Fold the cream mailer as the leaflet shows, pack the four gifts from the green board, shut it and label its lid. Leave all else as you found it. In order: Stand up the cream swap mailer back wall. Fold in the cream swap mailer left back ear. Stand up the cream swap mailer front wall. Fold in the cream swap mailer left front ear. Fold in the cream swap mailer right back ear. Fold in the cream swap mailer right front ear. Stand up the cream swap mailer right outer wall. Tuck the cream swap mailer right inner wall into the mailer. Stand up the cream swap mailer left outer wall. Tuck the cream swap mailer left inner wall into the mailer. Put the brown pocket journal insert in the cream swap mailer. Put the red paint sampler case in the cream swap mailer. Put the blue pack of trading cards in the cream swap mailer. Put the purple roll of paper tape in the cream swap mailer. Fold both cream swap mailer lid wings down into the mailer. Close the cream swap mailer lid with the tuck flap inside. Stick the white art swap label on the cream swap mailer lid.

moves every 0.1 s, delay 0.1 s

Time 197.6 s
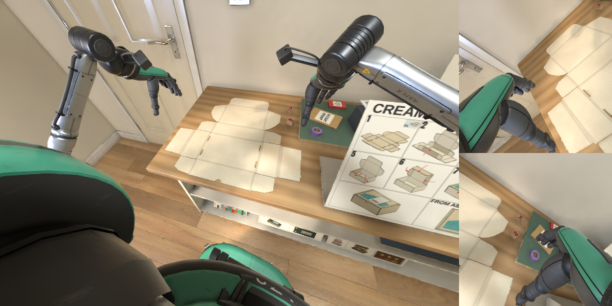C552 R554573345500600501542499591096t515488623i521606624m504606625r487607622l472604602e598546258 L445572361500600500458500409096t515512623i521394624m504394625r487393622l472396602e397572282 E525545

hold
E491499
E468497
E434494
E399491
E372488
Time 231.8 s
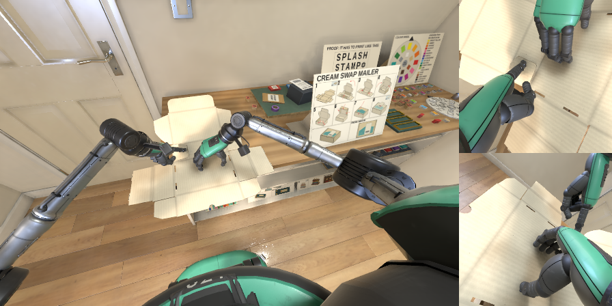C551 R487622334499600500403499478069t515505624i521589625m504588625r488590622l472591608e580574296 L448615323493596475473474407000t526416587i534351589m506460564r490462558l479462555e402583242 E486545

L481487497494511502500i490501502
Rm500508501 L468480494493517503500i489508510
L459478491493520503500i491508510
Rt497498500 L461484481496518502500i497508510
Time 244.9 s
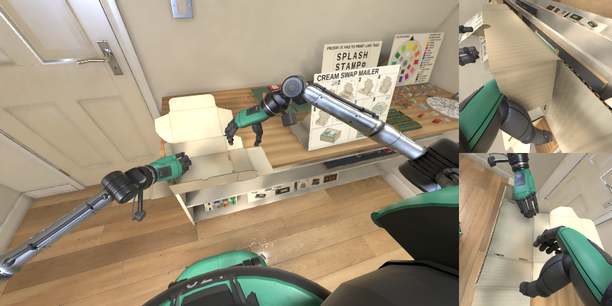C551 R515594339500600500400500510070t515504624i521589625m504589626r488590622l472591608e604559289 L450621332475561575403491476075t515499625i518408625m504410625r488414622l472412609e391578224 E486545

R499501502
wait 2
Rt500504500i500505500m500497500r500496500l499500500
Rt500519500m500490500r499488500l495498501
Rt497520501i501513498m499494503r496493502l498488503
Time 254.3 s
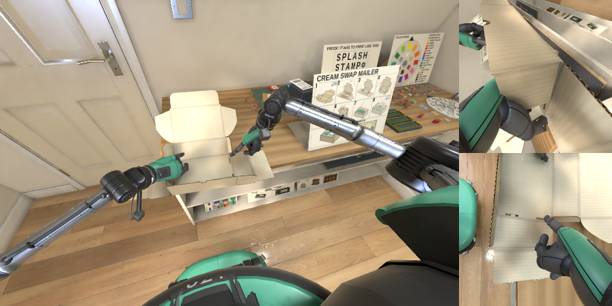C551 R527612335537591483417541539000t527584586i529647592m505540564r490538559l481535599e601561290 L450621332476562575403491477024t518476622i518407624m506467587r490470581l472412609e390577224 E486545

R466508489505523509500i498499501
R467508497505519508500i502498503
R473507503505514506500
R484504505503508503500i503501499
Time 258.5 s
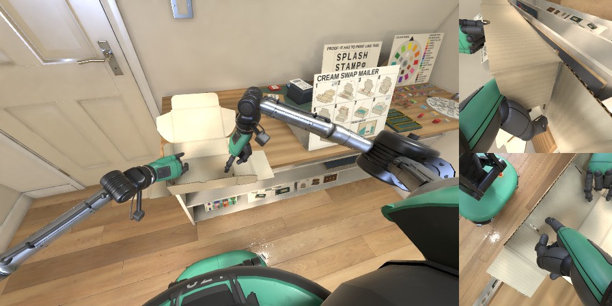C551 R525608334554583511418555485000t527584586i527643597m505540564r490538558l481535600e594561296 L450621332476562575403491477024t518476622i517407624m506467587r490470581l472412609e390577224 E486545

R548505487500519517500
R541512472502521520500
R535517462503522522500
R531518459504522522500
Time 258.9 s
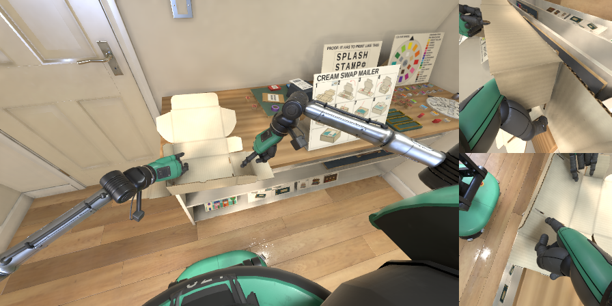C551 R544612325530595499405530513000t527584586i527643597m505540564r490538558l481535600e618548274 L450621332476562575403491477023t518476622i518407624m506467587r490470581l472412609e390577224 E486545

R529520458504522522500
R526522461504521522500e511431460
R518528472504519518500
R507533483504515513500
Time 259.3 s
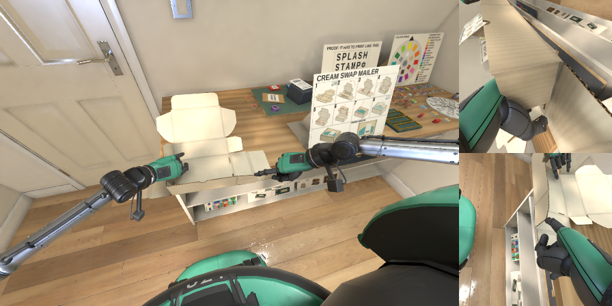C551 R553621310501600501409501541000t527584586i527643597m505540564r490538558l481535600e625522258 L450621332476562575403491477024t518476622i518407624m506467587r490470581l472412609e390577225 E486545

R499532491503510509500
R495526496503506506500
R495522498502505504500l501501500e502521501 Le503504497
R493520500502504504500e502524498 Le503504496
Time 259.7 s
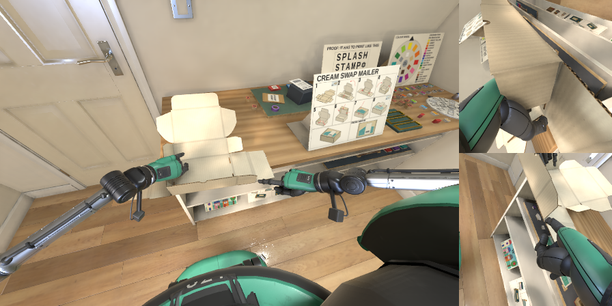C551 R552632307492600505414491550000t527584586i527643597m505540564r490538558l481535600e625528259 L450621332476562575403491477024t518476622i518407624m506467587r490470581l472412609e390577224 E486545

R491517505502504503500e501524500 Le503504498
R489513510502503502500e498520505
R488508515
R487501518
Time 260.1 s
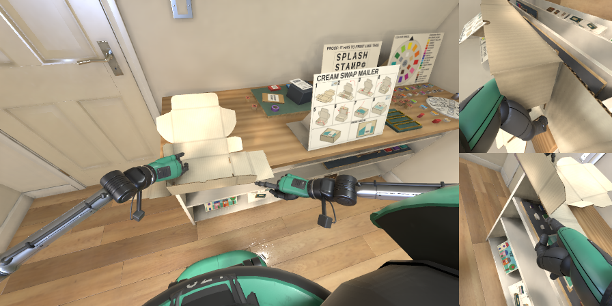C551 R549638310488599507416486553000t527584586i527643598m505540564r490538558l481535599e625536261 L450621332476562575403491477023t518476622i517407624m506467587r490470581l472412609e390577224 E486545

R492490517500500499500i499501498
R495482513499498499500i500504495
R496479512499495498500i501506493
R494479512499491499500i502508490
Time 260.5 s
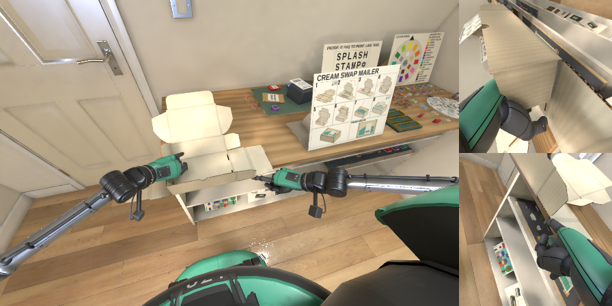C551 R547634315489599507416488553000t527584586i525640600m505540564r490538558l481535599e625536262 L450621332476561575403491476022t518476622i516411625m506467587r490470581l472412609e390578224 E486545

R493480514499489499500i503508490
R492479515499487499500i504507490 Lr501500501
R488476518499483498500i505507490
R483474520499480497500i504505493l501502501
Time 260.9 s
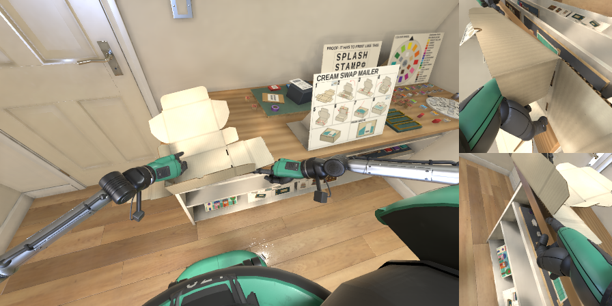C551 R545626321491600504407491537000t527584586i527645594m505540564r490538558l481535599e624536264 L450620333476559577403492476021t518475622i513412624m506467587r491470582l472412609e390578224 E486545

R478475521499477496500i505503496 L498515498497500503500t501497499
R475478521498477496500i499500501 Lt501496499
R472479522499477496500i495497503e482514535 Lt501494498
R473477523499478497500i492502497
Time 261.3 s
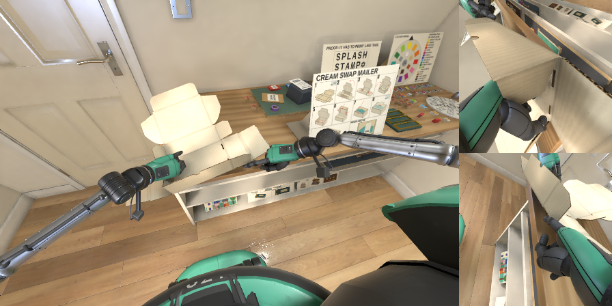C551 R539618329495600501401494514000t527584586i528639602m505540564r490538558l480535599e619541274 L448620333476559577403492476013t518473622i514423624m506467587r491470582l472412609e389577223 E486545

R479473525499480498500i492504495r501500501l502502500
R490472527499485499500i491506492l501502500 L499510497
R495474525499488500500i499503496
R497480519500492500500i504501500r499500500l501502501
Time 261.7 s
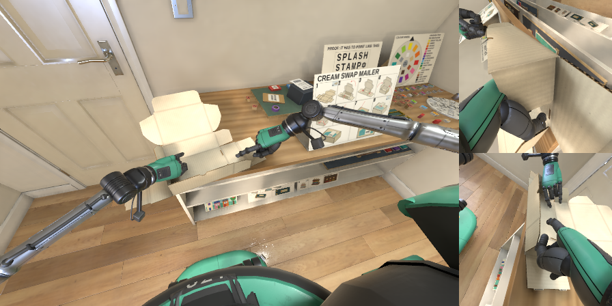C551 R533608338496600500401496490000t527584586i520645595m505540564r491538559l481535599e613544284 L450621332476561575403491476015t519469620i517413625m506467587r491470582l472412609e391578224 E486545

R498489510500496500500i506498503l501502501
hold
Ri502498502l501502501
Rl501502501
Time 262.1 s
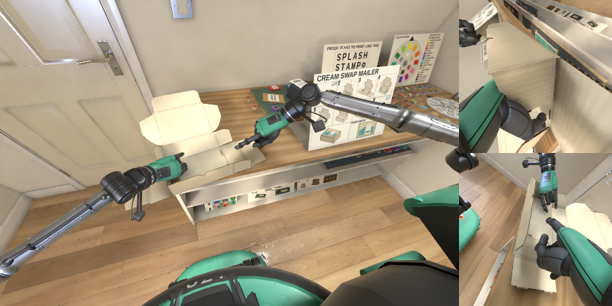C551 R533604341496600500401496484000t527584586i526643597m505540564r490538559l480535600e611544286 L450621332475561575403491476014t519469620i517413625m506467587r491470582l472412609e390578224 E486545

Rl501502501
Rl501501500
R496499501500499501500t494473526i497471522m500500528r500499526l493525510
R487495500501499507500t489433538i495439529m499535560r498530559l492543510 L499511498
R477491498503499512500t489438533i495441524m499539556r498541558
R472489496504498516500t492456515i497463508l501525501
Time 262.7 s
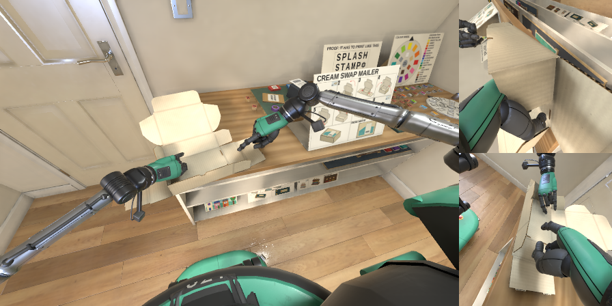C551 R529603341490600501402490483014t520547618i523604623m505550609r489544602l471564610e611544286 L450621332476561575403491476014t519469620i517413625m506467587r491470582l472412609e390578224 E486545

R469488496505498517500t497482502i499486500m499517506r499521508l501510499
R468489497506499516500t499493501i500496500m500505502r500508502
R468491498509500513500t500496500
R471496499513502507500m500501501e501499499
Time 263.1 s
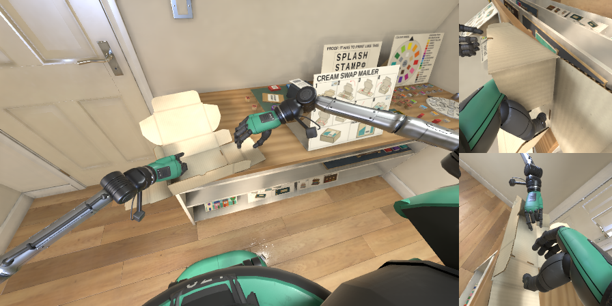C551 R514597340467594510407470479048t515516625i521579625m504579625r488579622l472581609e611547286 L450621332476561575403491476014t519469620i517413625m506467587r491470582l472412609e390578224 E486545

R475501499518504502500
R478504499520506499500
R480511498520506498500
R482518499520505499500
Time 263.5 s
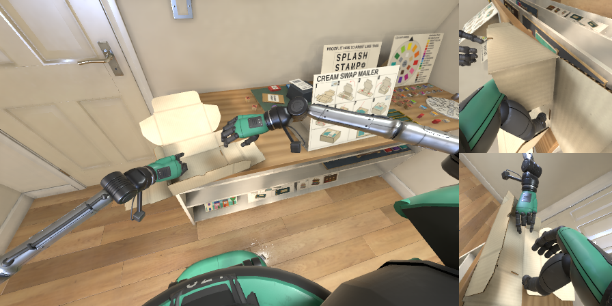C551 R506598340468589532406474478049t516515624i521579625m504579626r488579622l472581609e611546286 L450622333476561575403491476014t519469620i517413625m506467587r491470582l472412609e390578224 E486545

R485524500520504500500
R491526500518504500500
R495522500514503500500
R497513500
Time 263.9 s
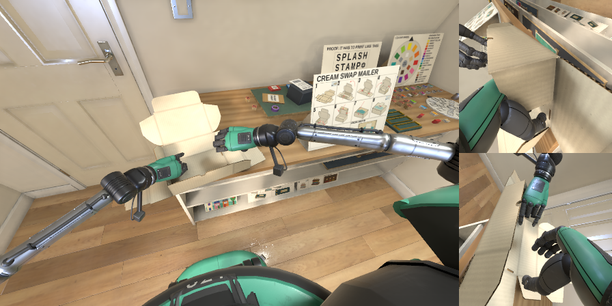C551 R501607341471578556405480478049t516515624i521579625m504579626r488579622l472581609e610550286 L450622332476561575403491476014t519469620i517413625m506467587r491470582l472412609e390578224 E486545

R499505501
R500501502501500500500
hold
hold
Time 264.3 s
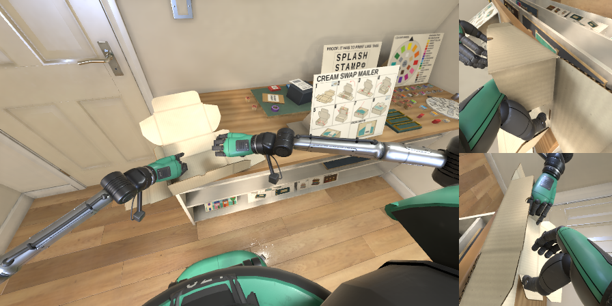C551 R501609341471575559405481477049t516515624i521579625m504579626r488579622l472581609e610551286 L450622332476561575403491476014t519469620i517413625m506467587r491470582l472412609e390578224 E486545

hold
hold
R501486498t500501500m500499500r500498500l500498500 Li502497500
R501473495498502499500t500506500i500497500m500498500 L499510498i500499500
R495469490493509496500t499502500i500498500m500497500 Lt500501500m500499500l500499500
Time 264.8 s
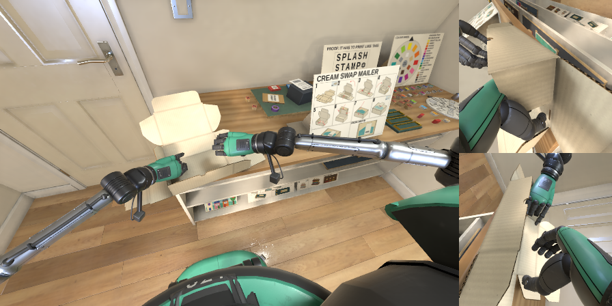C551 R501603339472575559404481478047t516516624i521579626m504578626r488578622l472580609e611549284 L450622332476561575403491476014t519469620i516414625m506467587r491470582l472412609e390578224 E486545

R488477486487517493500t500504500i500497500m500498500l500499500 L499509498t500502500i501498500m500499501r500499501
R484484486483523492500t500499500i500499500e482510519 Lt500503500i501496500m500498501r499498501l501500500
R483489487482525492500 Lt500503500i502495500m500498501r499497502l500498500
R483493487482526491500t500498500 Lt498514503i504490501m499483521r498485521l500494498
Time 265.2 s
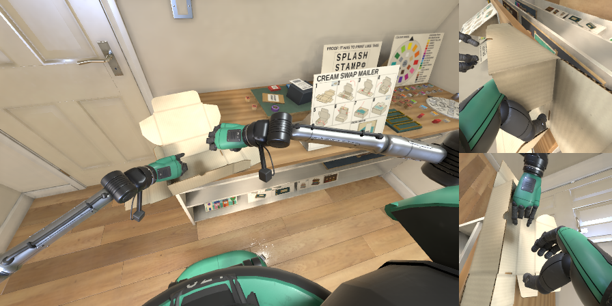C551 R496596332498590544401491514043t515518624i521576626m504576625r488577622l472579609e605552290 L450622332476562574403490476019t519473621i515414624m506464588r491468584l472410609e390577224 E486545

R483494486482526491500 Lt497523503i505482500m498469531r497463534l499489496
R485495487482526492500 Lt497530503i505478499m498459530r498452533l500489495
R486497487482526494500 Lt497528499i506477495m499465517r499459519
R490501489485527498500 Lt497522497i510484495m500477508r499478505l500497499
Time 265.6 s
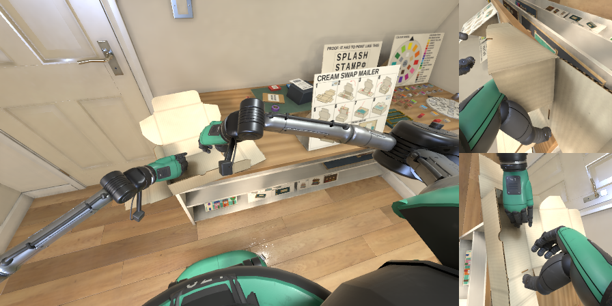C551 R491595326518597517413508548044t515517624i521576626m504576625r488577622l472579609e590557301 L450622332476562575403491476083t515506624i515395623m504422622r488419621l472399604e390578224 E486545

R493505489487529501500 Lt498513497i511491497m500485503r499484501l500501500
R497507490489530504500 Lt499505499i511496499m500489501r500489500l500502501
R497508490491530505500e488509501 Lt500499501i511500501m500491501l500502501
R498511491492527504500 Lt500496502i508508504m500494501r500496500l500497498
